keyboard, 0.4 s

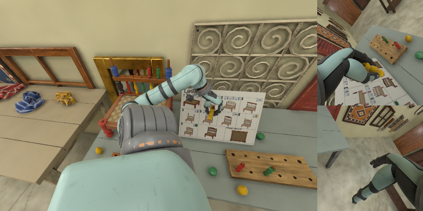R 532 312 -216, -1 100 0, 99 1 15, 81, tips 13 -10 103, 18 89 104, 3 90 105. L 204 440 398, 1 100 0, -96 1 28, 13, tips 13 -28 105, 20 -54 105, 5 -52 105. Base. Head 81 43. Camera 711, -5 69 72, 100 7 0

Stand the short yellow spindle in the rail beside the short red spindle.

R> d1 f1 L> a15 r8 w16 q4 x13
